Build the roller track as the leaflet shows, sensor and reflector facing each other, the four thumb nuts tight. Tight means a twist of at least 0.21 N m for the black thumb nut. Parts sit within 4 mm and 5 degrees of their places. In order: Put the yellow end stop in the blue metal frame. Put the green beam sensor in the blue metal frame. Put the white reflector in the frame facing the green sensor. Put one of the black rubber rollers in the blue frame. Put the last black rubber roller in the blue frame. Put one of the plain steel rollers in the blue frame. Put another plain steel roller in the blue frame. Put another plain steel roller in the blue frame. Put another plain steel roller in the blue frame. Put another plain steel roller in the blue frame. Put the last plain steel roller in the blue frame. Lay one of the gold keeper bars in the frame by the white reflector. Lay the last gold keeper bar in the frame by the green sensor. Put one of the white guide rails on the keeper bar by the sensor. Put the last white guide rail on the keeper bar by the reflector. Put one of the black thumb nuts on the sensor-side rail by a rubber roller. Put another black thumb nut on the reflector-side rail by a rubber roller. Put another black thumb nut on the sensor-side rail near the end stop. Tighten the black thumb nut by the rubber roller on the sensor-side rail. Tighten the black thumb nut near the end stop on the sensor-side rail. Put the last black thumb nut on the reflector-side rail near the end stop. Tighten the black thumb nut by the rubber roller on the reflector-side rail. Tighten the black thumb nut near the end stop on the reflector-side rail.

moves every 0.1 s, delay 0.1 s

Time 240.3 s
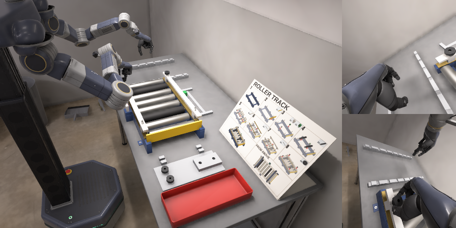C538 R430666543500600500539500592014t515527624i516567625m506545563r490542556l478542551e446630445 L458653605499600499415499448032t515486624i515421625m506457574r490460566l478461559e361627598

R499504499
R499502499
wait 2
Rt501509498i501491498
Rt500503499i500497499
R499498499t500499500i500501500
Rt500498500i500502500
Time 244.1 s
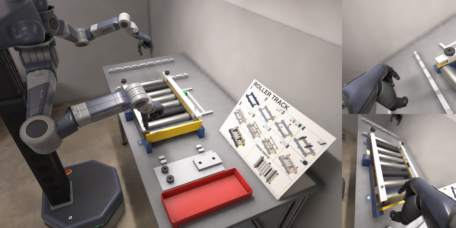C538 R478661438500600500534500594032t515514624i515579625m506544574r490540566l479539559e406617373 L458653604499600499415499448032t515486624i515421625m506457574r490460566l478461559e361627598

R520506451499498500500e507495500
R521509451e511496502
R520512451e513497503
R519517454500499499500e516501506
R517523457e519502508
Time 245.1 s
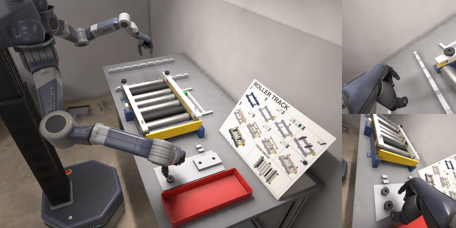C538 R498683395500600500531500595032t515514624i515579625m506544574r490540566l479539559e419618380 L458653604499600499415499448032t515486624i515421625m506457574r490460566l478461559e361627598

hold
hold
hold
hold
hold
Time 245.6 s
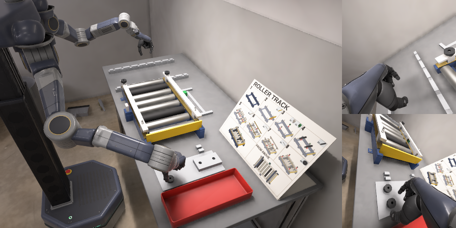C538 R498686394500600500531500595032t515514624i515579625m506544574r490540566l479539559e419619380 L458653604499600499415499448032t515486624i515421625m506457574r490460566l478461559e361627598

R499499501
R499499502
hold
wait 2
R499507500t500505500i499495500
R499514500
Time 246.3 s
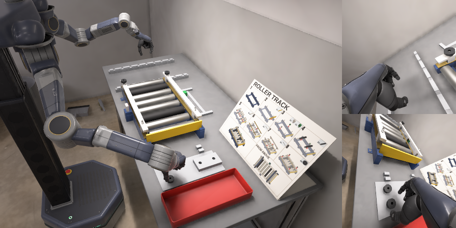C538 R498686395500600500531500595032t515514624i515579625m506544574r490540566l479539559e419619380 L458653604499600499415499448032t515486624i515421625m506457574r490460566l478461559e361627598

R499517500t500505500i500495500
R499516500t500504500i500495500
R499514501t500504500i500495500
R499511500t500504500i500495500
R499505500500500500500t500504500i500495500
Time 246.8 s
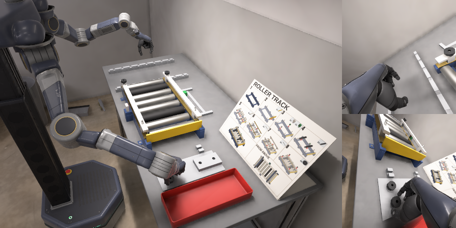C538 R498694395500600500531500595021t515521624i515572625m506544574r490540566l479539559e421622384 L458653604499600499415499448032t515486624i515421625m506457574r490460566l478461559e361627598

Rt500504500i500494500
Rt500504500i500494500
R499499500t500503499i500497499
Rt500507498i501493498m500500498r500500498l500500499
Rt501512497i502489497m500500497r500500497l500500497
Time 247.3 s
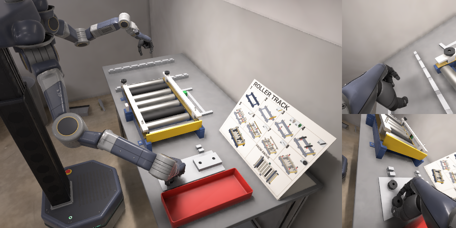C538 R498696395500600500531500595016t515524624i515567626m506544574r490540566l479539559e422623384 L458653604499600499415499448032t515486624i515421625m506457574r490460566l478461559e361627598

R499497501m500500497r500500497 L500500499500499500500
R500485503t501512498i502488497m500500497r500500497l501501497 L503501495500497500500
R501471507m500500497r500500497e496488490 L508502489500495500500e513497499
R506464519i501488497m500500497l501501498 L513502484501493500500
R510464531t500511497m500500497r500501497l500500498 L515503481501491500500
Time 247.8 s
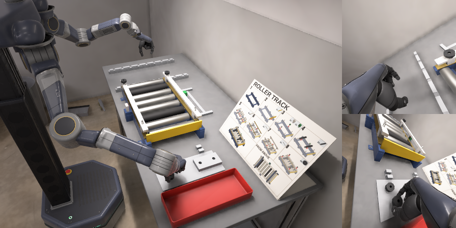C538 R499688397500600500531500595014t516526624i516567626m506544569r490540561l479540555e420619381 L461653601499600499418499443032t515486624i515421625m506457574r490460566l478461559e366626598

R515469541 L518504479500489500500
R516475546m500500497r500501497l500500498 L519504478500489500500
R517480549e520491508 L520504477500489499500
R517483550m500500497r500501498l500501498 L519504476500489499500
R517485550 L519504476500489500500e531492484
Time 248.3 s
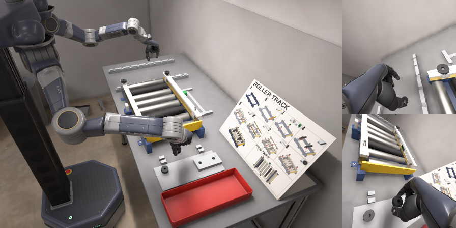C538 R506675418500600500531501595014t515526624i515566625m507544565r490541557l479540552e426616383 L471656590499600500429499429032t515486624i515421625m506457574r490460566l478461559e378625593

R517486550 L519504477500489500500e531491483
R518487550m500501499r500501499l500501500 L520504477500489500500e531492480
R518487550 L519504477500489500500e530493477
R517487550 L518503477500489500500e528492475
R517487550 L517504478500490499500e526492474
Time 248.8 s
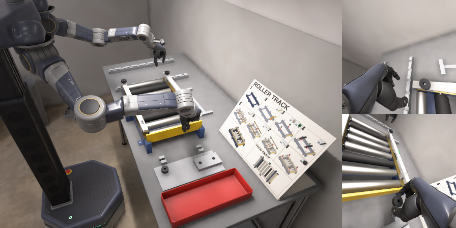C538 R516668446499600500531501595015t515526624i515566625m507545563r490543556l478542551e439612393 L482658578499600499446499416032t515486624i515421625m506457574r490460566l478461559e395621583

R516487548 L516505480500491499500e523491475
R515488545 L513507483500492500500
R513490540 L509511489500495500500
R511493534 L505515494500497500500
R507500524 L501516498
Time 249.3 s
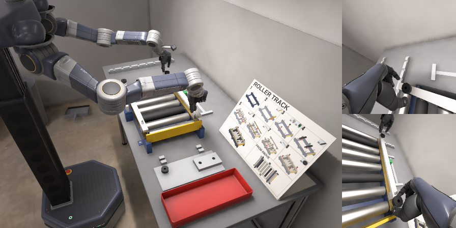C538 R525662471499600500531500595015t515526624i515566625m507545563r490543556l478542551e451607409 L491662568499600499460499408032t515486624i515421625m506457574r490460566l478461559e406618571

R504507516 L499514499
R501507507 L498508500
R499501502
hold
hold
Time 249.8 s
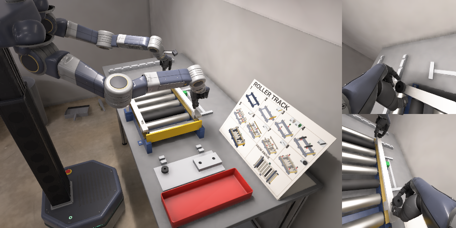C538 R527663478500600500531500595015t515526624i515566625m507545563r490543556l478542551e454607417 L492668567499600499461499408032t515486624i515421625m506457574r490460566l478461559e406620568

hold
hold
R498500501
R498502501499500499500
R498503501499500498500
R498503501
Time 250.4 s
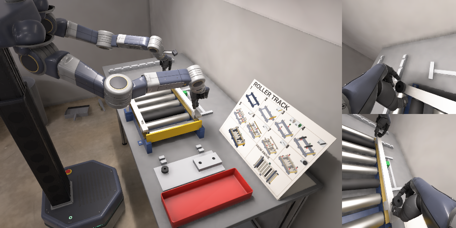C538 R528664478501600499531501595015t515526624i515566625m507545563r490543556l478542551e454607416 L492668567499600499461499408032t515486624i515421625m506457574r490460566l478461559e406620569

R498504500
R498504500
R498504500
R498504501
R498504501
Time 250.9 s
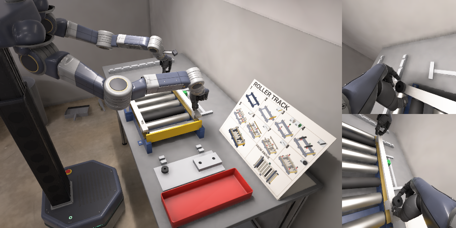C538 R527667478501600499531500595015t515526624i515566625m507545563r490543556l478542551e454609416 L492668567499600499461499408032t515486624i515421625m506457574r490460566l478461559e406620569

R498503500
R499502500
hold
hold
hold
R498499500t499506499i501494499
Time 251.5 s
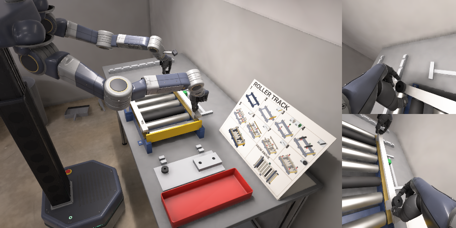C538 R527668478501600499531500595015t515525624i515566625m507545563r490543556l478542551e453610417 L492668567499600499461499408032t515486624i515421625m506457574r490460566l478461559e406620568

R498498500t499500500i500500501
Rt500498500i500501500
Rt500497500i500502500
Rt500496500i500503499
Rt500493500i500509499m500499503r500499502l500499501
Rt500492500i500510500m500499507r500497503l501498505
Rm500498507r500498506l500499503
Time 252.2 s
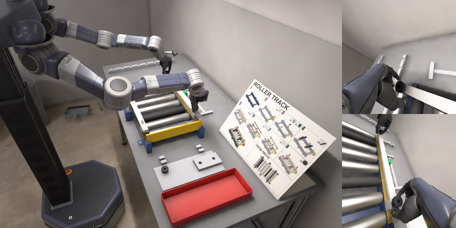C538 R527668478501600499531500595023t515520624i515572625m507545564r490542556l478542551e453609417 L492668567499600499461499408032t515486624i515421625m506457574r490460566l478461559e406620569

Rm500500506r500499504l501498503
Rt500499500m500500505l501498503
R497499501r500500502
Rr500500502l500500502e502496501
R498499500r500500502
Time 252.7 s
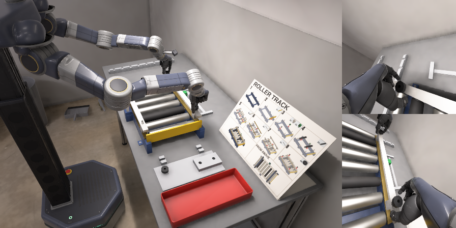C538 R527668479501600499531500595032t515514624i515579626m507543574r490540562l479538557e453610417 L492668567499600499461499408032t515486624i515421625m506457574r490460566l478461559e406620569

Rr500500502l500500501
R498498498r500500502l500500502 L497499499500500499500
R497497493501500501500 L496498495
R496496490 L494497492501500499500
R496497490 L494496491
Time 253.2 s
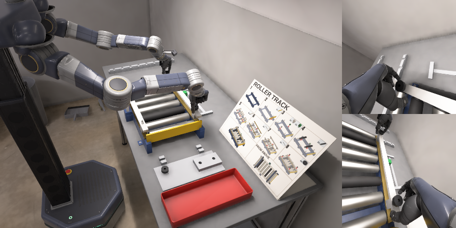C538 R527668477501600500531500595032t515514624i515579626m507543574r490540565l479539560e453608415 L491668566500600499461499408032t515486624i515421625m506457574r490460566l478461559e406620569

R500498490500500501500 L498498491
R506498489 L505499489
R507498486500500500500i500495499 L507498485i500506500
R503499483i500494499 L502498482i500507500
R496499481i500492499 L494499482i500509500
